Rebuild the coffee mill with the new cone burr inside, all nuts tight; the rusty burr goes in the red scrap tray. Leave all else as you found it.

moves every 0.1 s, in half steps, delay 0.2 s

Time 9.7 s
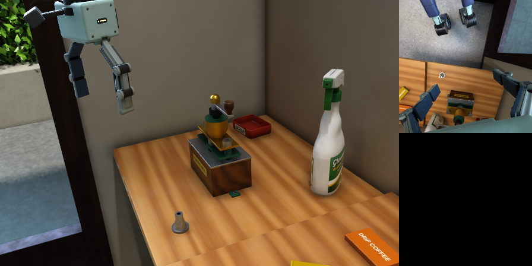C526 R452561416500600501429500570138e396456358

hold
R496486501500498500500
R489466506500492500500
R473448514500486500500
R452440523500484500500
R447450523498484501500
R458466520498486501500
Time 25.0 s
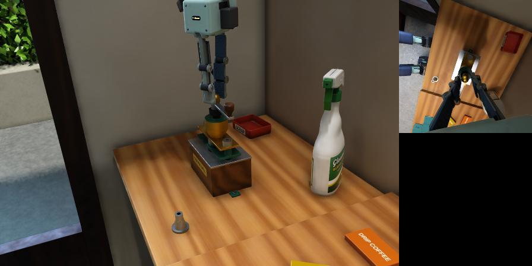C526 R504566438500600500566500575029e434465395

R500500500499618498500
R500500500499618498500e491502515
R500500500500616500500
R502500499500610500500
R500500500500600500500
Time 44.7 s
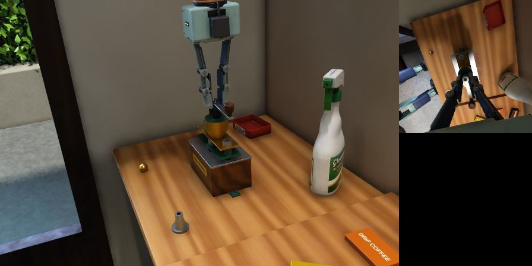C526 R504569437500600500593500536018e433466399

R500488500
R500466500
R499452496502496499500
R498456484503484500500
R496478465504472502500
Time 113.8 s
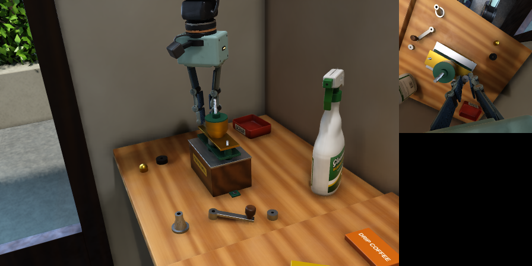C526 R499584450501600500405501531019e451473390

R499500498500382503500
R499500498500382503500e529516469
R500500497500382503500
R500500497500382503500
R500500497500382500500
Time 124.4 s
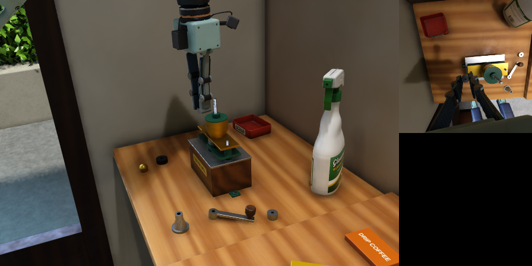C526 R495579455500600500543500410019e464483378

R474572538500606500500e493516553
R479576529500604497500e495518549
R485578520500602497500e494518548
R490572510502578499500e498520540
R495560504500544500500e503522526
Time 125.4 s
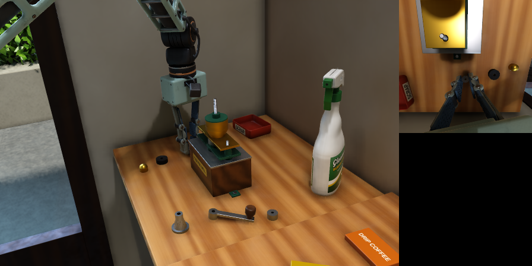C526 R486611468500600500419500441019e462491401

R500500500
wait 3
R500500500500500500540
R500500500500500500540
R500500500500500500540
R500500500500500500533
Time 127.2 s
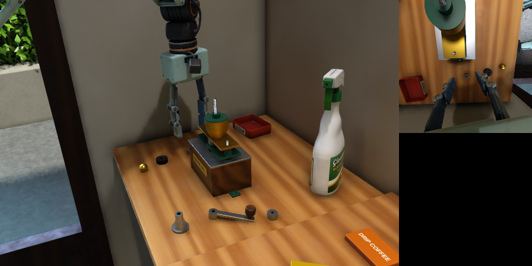C526 R489594464501600500416501445060e458482395

R536428436498514501500
R540434431500514500500
R540446431500514500500
R535464437498514501500
R527488451498512501500
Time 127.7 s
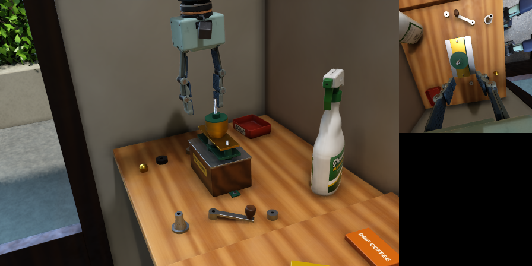C526 R499573446501600500410501457060e452471382

R516518472
R507544489
R502572499
R500584500e533528507
R499574498
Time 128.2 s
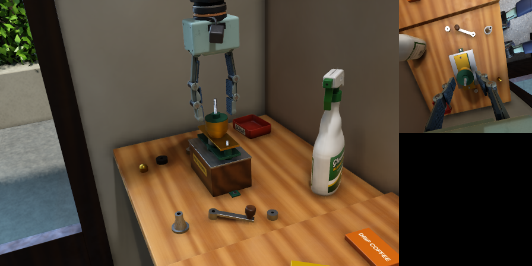C526 R504577438500600500407500463060e451470376

R500552500
R498530501
R500518500
hold
R500504500
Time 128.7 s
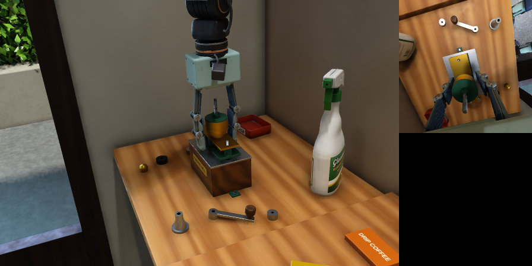C526 R504592438500600500407500463060e458476379

hold
hold
hold
R500498500500502500477
hold
R501500502500500500500
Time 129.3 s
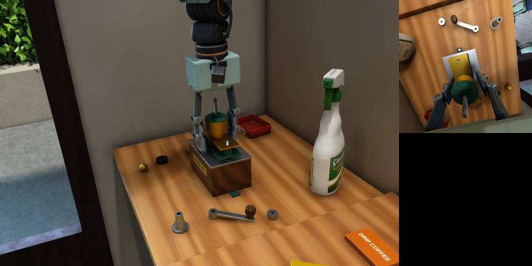C526 R504593437500600500407500463060e458477379

hold
hold
hold
hold
hold
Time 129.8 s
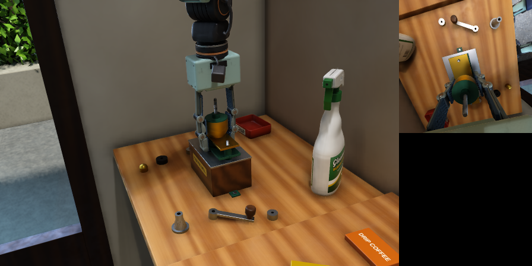C526 R504593438500600500407500464048e458476379

R500498500
R500486500
R502470499
R500458500
R500456500
R501454502
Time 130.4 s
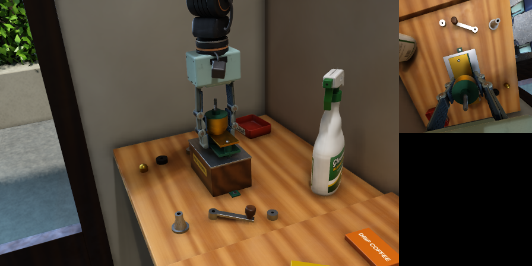C526 R504590437500600500407500464048e458476378

R500452500
R500444500
R500436500
R501420502
R500414500
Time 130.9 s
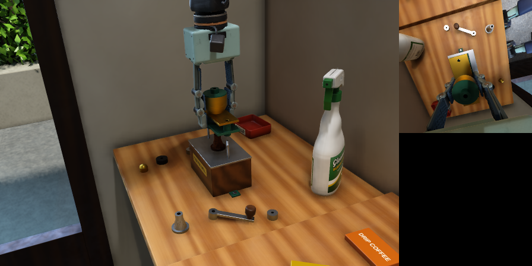C526 R504577438500600500407500464048e453471377

R496422498
R489438496
R474462490
R458482482
R442510477
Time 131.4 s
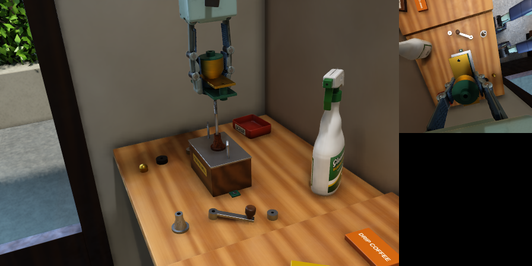C526 R502559437500600500407500464048e446466375

R431532473
R430556476
R439574477
R448588479e508504497
R459590484
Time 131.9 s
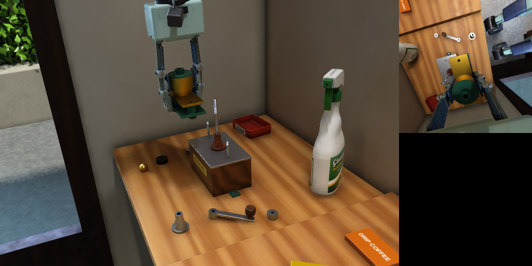C526 R486569431501600500407501464048e435459372

R467594487
R475594491
R482592494
R492580496
R495564497
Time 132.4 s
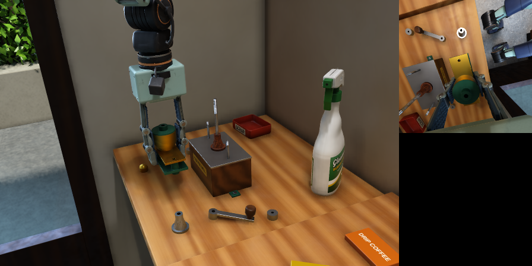C526 R476596427500600500407500464048e442463374

R499546498
R499528498
R498514501
R500502500
hold
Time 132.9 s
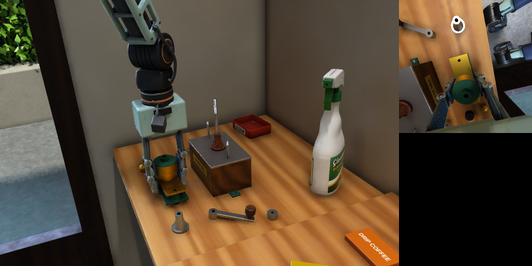C526 R476611427500600500407500464048e451471380

hold
R499498498500500500512
R499502498
hold
hold
R498500501
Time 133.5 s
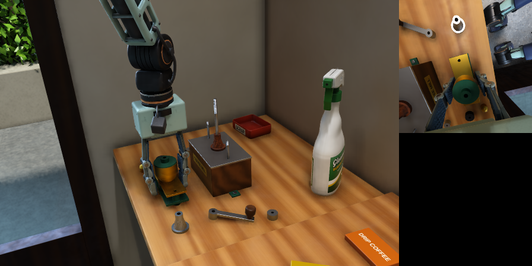C526 R476612427501600500407500464060e452471381

R498484501
R500456500
R502428499
R501408502
R507402502501500502500
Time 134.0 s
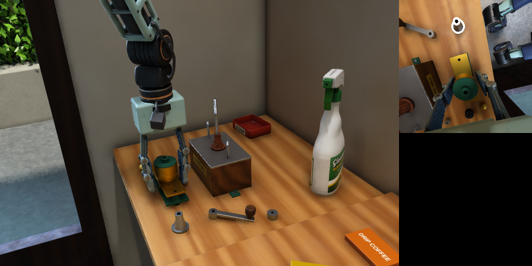C526 R476607427500600500407500464060e449469379

R518402506502500503500
R529402511505500503500
R540402515507500502500
R551404516507500502500
R559408520507500505500
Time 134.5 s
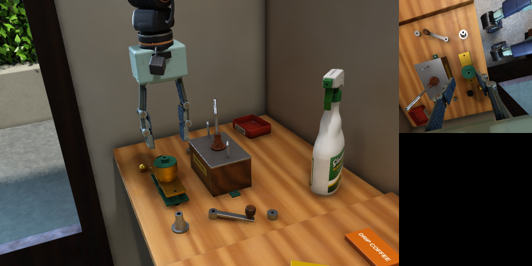C526 R479581428500600502407500464060e436460371

R563422522507500505500
R566444522508500504500
R563484522507500502500
R555532518507500502500
R540572515507500502500e562540495
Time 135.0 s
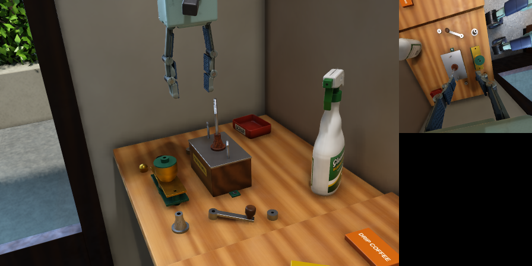C526 R494559433497600509407500464060e438461368

R525596509508500501500e558540493
R512600506508500501500
R505590503506500501500
R500568500503500500500
R502542499
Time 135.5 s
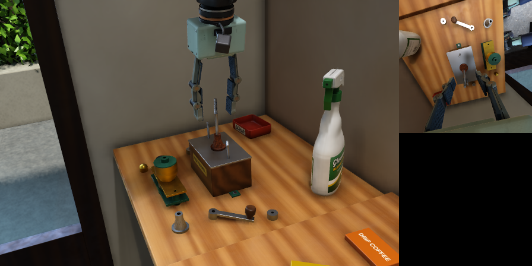C526 R504577437494599515407500463060e454471368

R500520500
R500508500
hold
hold
R500498500500500500460
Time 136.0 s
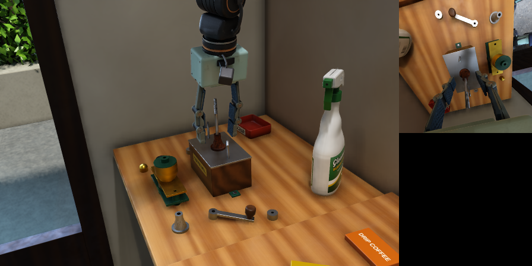C526 R504588437493598517407500463060e458475369

R500500500500500500460
R500500500500500500460
R500500500500500500460
R500500500500500500465
hold
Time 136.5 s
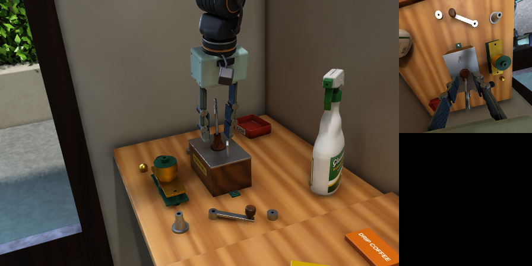C526 R504588437494598517407500463035e458475369

hold
hold
hold
R500482500
R500456500
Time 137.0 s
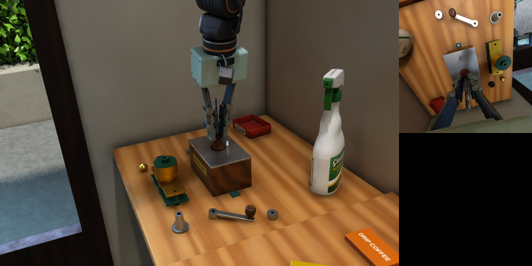C526 R504588437494598517407500463014e458475369

R500422500
R500396500
R500382500
R502386499
R504410505501506502500
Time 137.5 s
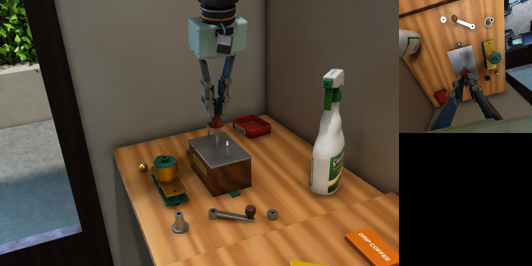C526 R504571437494598516407500464014e452470367

R508440517501514502500
R517472545500524500500
R527510573500536500500
R537528593499544498500
R539534599499546498500
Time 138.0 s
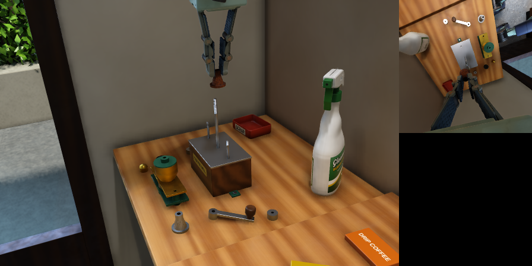C526 R507554443495598518403500477014e448467370

R538538597500546497500
R540544596502546499500
R537550593502546499500
R536558591500546497500
R534566585502544496500
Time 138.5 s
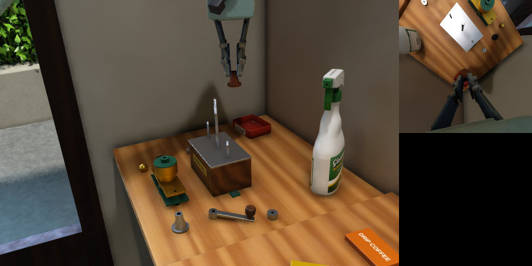C526 R517564470502598517402499520014e458479390

R532574579502544496500
R528582565500546497500
R523592553500546497500
R516586533502536499500
R507568515502522499500
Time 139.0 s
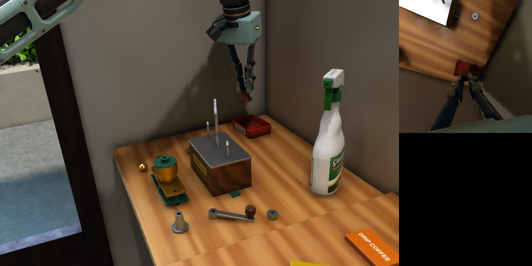C526 R525583491510599514419500559014e462501413

R504538502
R502514499
R502504499500500500500
R500500500
hold
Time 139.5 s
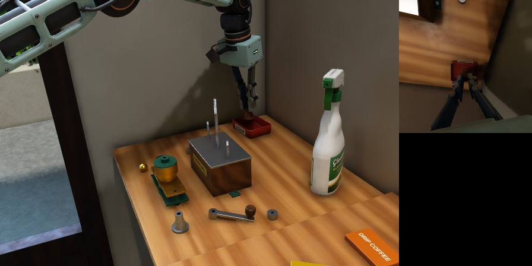C526 R527595494513598513428500569014e462510419

R500510500
R500528500
R499538498
R499538498
R500530500
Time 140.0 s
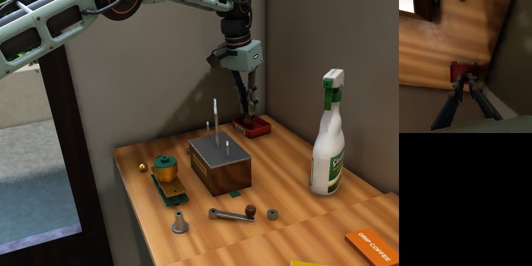C526 R527599494512598513428500569014e462512419

R500522500
R500510500
hold
hold
R500500500
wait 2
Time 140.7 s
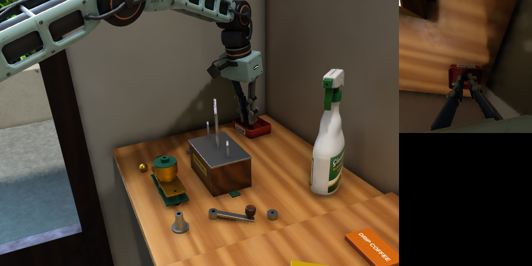C526 R527605494513598513428500569014e463514420

hold
R500500500500500500519
hold
hold
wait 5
R500498500
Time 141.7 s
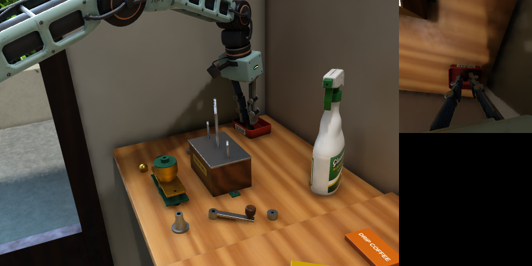C526 R527605494513598513428500569027e463514420

R500478500
R498452497
R492426481498500501500
R486410463
R478408446497500502500
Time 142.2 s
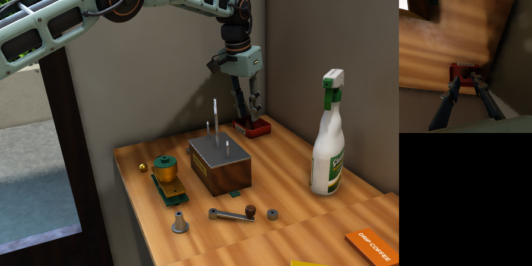C526 R527600494513598513428500569033e463512419

R470416432495500504500
R466430425497500505500
R465436416497502505500
R464442409
R460448407497500505500
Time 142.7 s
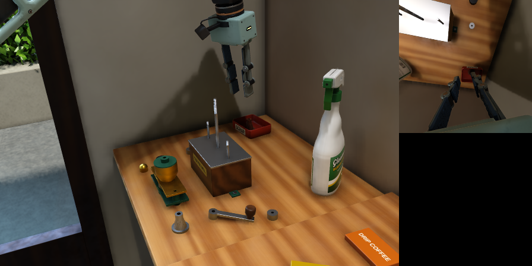C526 R520577479511599511428500569033e457488406

R460456404495500507500
R459462402
R458470401495500504500
R457474399494500505500
R457482399
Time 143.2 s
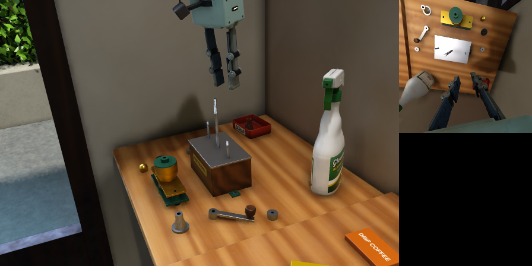C526 R509564453508599509428500570033e445468388

R457490396497500505500
R457500396497500505500
R457512399495500507500
R458526401
R460538404495500504500
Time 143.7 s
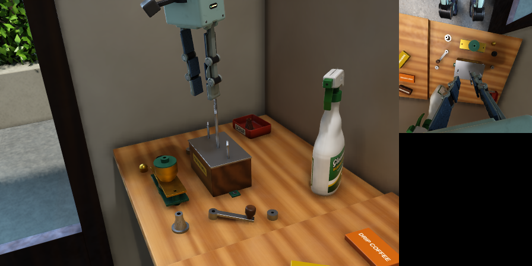C526 R498560425506600506428500570033e428457374

R463554414495500504500
R468570426495500504500
R474588441495500504500
R481598456495500504500
R489592476495500504500
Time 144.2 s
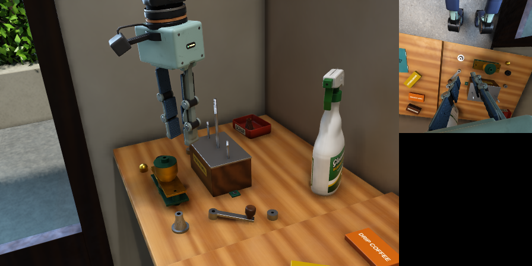C526 R487573401503600503428500570033e419454369

R493580488
R496556495
R500530497
R500510500500500500500
hold
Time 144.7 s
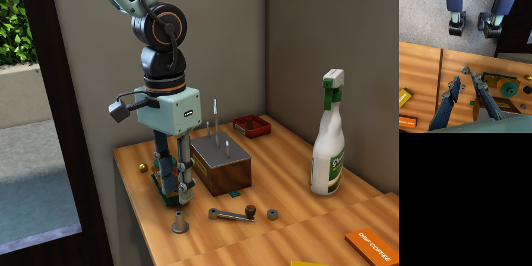C526 R484596394500600500428500570033e433459370

hold
hold
R497516500
R496532501e524512499
R497536500
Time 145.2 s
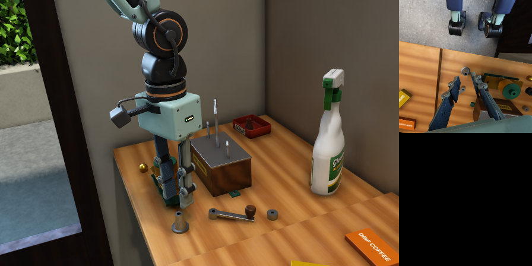C526 R484597394500600500428500570033e434459370

R499532498
R500524500
R500516500
R500508500
hold
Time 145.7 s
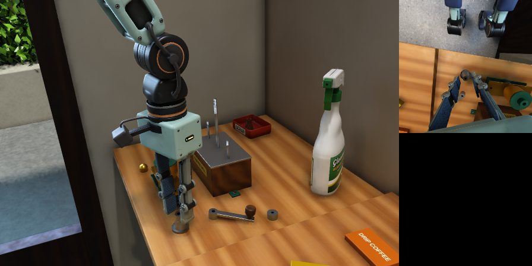C526 R484605394500600500428500570033e441463371

hold
hold
R500500500500500500474
hold
hold
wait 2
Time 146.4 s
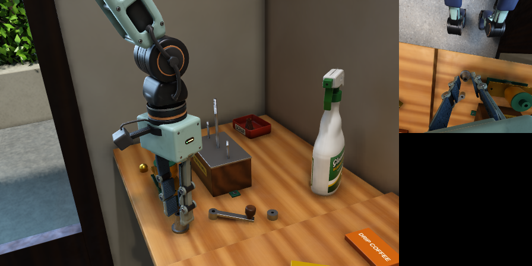C526 R484606394500600500428500570028e442463371

hold
hold
hold
R500486500
R501464502500498500500
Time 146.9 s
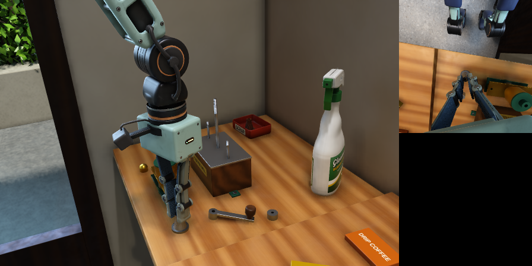C526 R484606394500600500428500570014e442463371

R505438509500492500500
R510418520500486500500
R516410533500480500500
R520412545500478500500
R525418554500478500500
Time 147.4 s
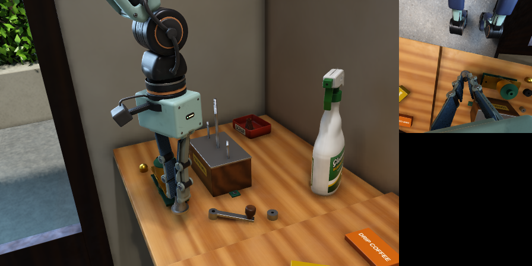C526 R485594396500600500425500566014e433458370

R528422559500478500500
R531426565501478502500
R533430568501476502500
R534436570500478500500
R535438574500478500500
